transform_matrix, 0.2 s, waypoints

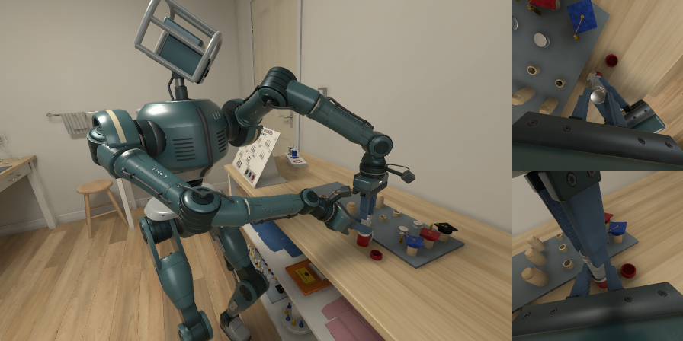R 519 290 67, 55 69 -48, 77 -64 -2, 24. L 521 292 115, 0 -1 -100, -6 -100 1, 26. Base. Camera 750 -343 484, -70 62 -34, 68 74 -5
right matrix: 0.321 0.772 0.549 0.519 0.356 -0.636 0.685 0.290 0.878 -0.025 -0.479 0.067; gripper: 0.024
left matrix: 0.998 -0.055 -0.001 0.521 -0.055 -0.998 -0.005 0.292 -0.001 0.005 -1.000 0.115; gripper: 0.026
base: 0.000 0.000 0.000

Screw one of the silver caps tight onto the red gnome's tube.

right matrix: 0.321 0.774 0.546 0.519 0.357 -0.633 0.687 0.290 0.877 -0.026 -0.480 0.067; gripper: 0.017
left matrix: 0.857 -0.515 -0.003 0.520 -0.515 -0.857 -0.005 0.292 0.000 0.006 -1.000 0.115; gripper: 0.016
